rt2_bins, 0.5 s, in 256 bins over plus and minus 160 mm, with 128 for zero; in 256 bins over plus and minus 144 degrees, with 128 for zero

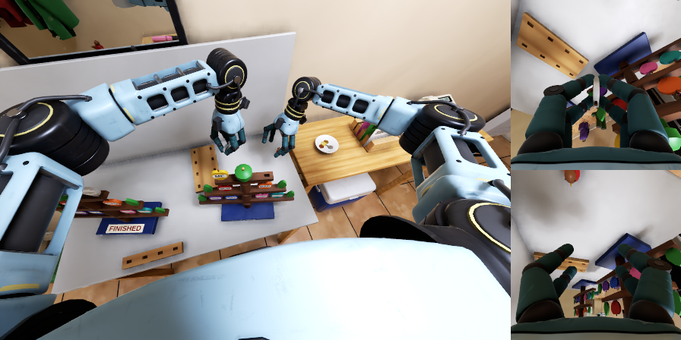R 484 -180 150, -14 40 -91, -94 -33 0, 60, tips 19 -38 131, 19 38 131, -19 38 131, -19 -38 131. L 454 -15 237, -12 14 -98, -74 -67 0, 1, tips 19 9 130, 19 -8 130, -19 -8 130, -19 9 130. Base. Head -14 60. Camera 119 -18 660, 48 -12 -87, -24 -97 0

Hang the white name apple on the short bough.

0 128 128 128 128 128 128 117 128 128 128 128 128 128 128 128 128 128 128 128 70 76 172 128 127 99 254 128 129 129 128 128 128 128 128 128 128 128 128 128 128 128 128 128
